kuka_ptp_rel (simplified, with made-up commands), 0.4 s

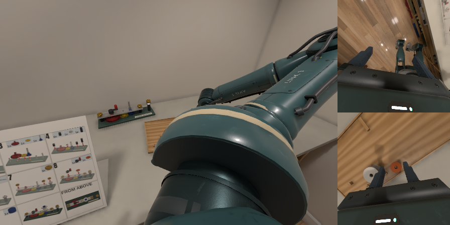R joints 54 137 -92 128 -107 47 79, 125 -582 68, 8 -30 -95, -97 -24 0, 50. L joints -2 124 33 118 -46 96 -139, 306 294 338, 0 0 -100, 0 -100 0, 110. Torso joints 344. Base. Head -66 34. Camera 66 -81 490, 34 -75 -56, -91 -41 0

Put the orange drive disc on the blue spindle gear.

R: PTP_REL {A1 0.21, A2 -0.56, A3 -1.28, A4 -0.04, A5 -1.62, A6 -0.72, A7 1.03}
L: PTP_REL {A1 -0.05, A2 0.06, A3 0.03, A4 -0.02, A5 0.03, A6 -0.03, A7 0.01}
